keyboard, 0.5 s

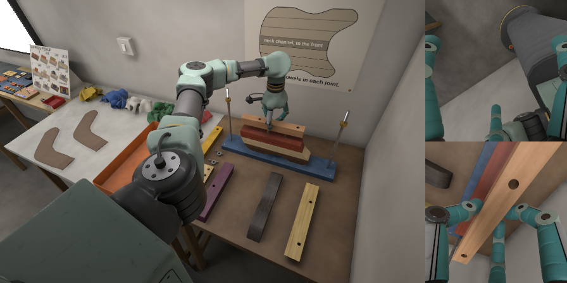R 166 611 702, 0 100 0, 46 0 89, 25, tips 0 -28 147, 12 12 143, -12 12 143. L -573 255 76, 0 100 0, 60 0 80, 142, tips 0 82 147, 71 -41 147, -71 -41 147. Base. Camera 787, -8 70 71, 99 11 0

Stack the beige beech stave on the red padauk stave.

R> f14 s3 x15
